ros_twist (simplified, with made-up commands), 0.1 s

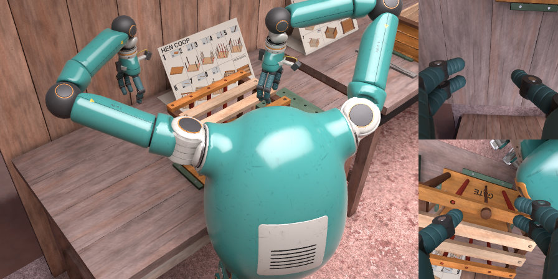R 241 -51 370, -1 2 -100, -77 64 2, 59, tips 0 -38 145, 12 37 146, -12 37 146. L 366 368 325, 1 1 -100, -87 -49 -1, 53, tips 0 36 145, 12 -35 147, -12 -34 147. Base. Camera -871 312 1179, 75 -12 -65, -16 -99 -1

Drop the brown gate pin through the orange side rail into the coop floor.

finished: true
